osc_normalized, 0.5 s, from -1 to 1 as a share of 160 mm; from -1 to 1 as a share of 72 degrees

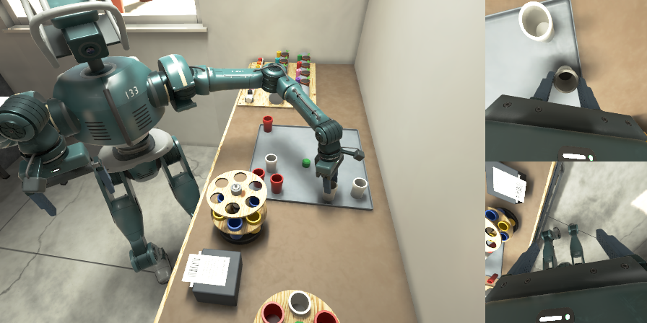R 398 -123 333, 0 0 -100, 0 -100 0, 110. L 481 544 70, 17 9 -98, 45 -89 0, 45. Base. Camera 905 37 777, -66 30 -69, 46 88 -6

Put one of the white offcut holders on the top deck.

[0.000, 0.000, 0.000, 0.000, 0.000, 0.000, -1.00, -0.046, -0.131, 0.220, 0.000, 0.000, -0.046, 0.42, 0.000, 0.000, 0.000]
